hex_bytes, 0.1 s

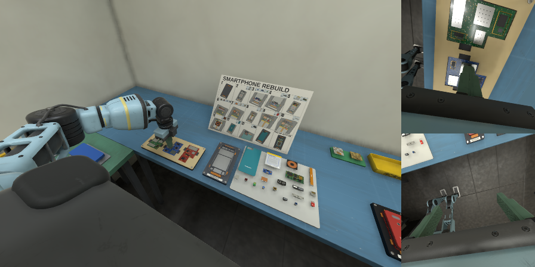R 458 238 -44, 0 100 0, 88 0 -48, 110. L -153 530 492, 0 100 0, 45 0 89, 0. Base. Head 29 43. Camera 1380, 0 68 73, 100 0 0

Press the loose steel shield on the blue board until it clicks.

800800800800800800000800800800800800800FEE800800800800800
